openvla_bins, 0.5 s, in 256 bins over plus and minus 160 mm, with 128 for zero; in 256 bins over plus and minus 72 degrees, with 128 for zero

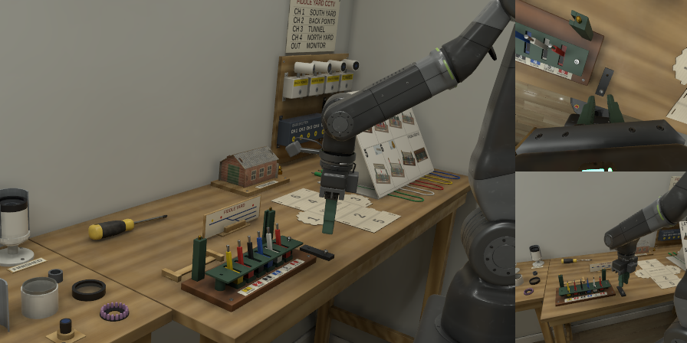R 141 106 1173, -9 96 28, 18 -26 95, 22. Base. Camera 486, 8 -96 -28

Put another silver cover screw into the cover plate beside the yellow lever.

128 139 132 128 122 126 51 128 128 128
